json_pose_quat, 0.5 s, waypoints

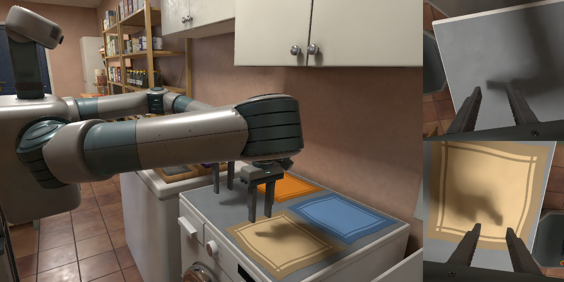R 584 -330 57, 0 0 -100, -100 10 0, 51. L 605 -116 60, 0 -1 -100, 99 -10 0, 49. Base. Camera 32 -858 505, 55 79 -27, 82 -57 0
{"right": {"position": [0.584, -0.330, 0.057], "rotation": [0.001, 0.671, -0.741, -0.002], "gripper": 0.051}, "left": {"position": [0.605, -0.116, 0.060], "rotation": [0.003, 0.743, 0.669, -0.001], "gripper": 0.049}, "base": [0.000, 0.000, 0.000]}

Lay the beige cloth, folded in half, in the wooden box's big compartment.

{"left": {"position": [0.605, -0.115, 0.060]}, "base": [0.012, -0.127, -0.001]}
